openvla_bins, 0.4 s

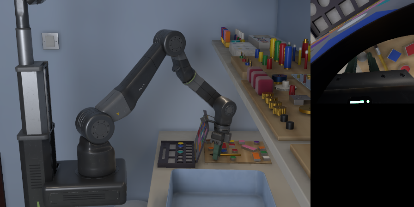R 268 226 1906, -12 94 32, 46 -23 86, 27. Base. Camera 731, -2 -97 -25

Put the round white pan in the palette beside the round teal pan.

134 121 126 128 128 128 1 128 128 128
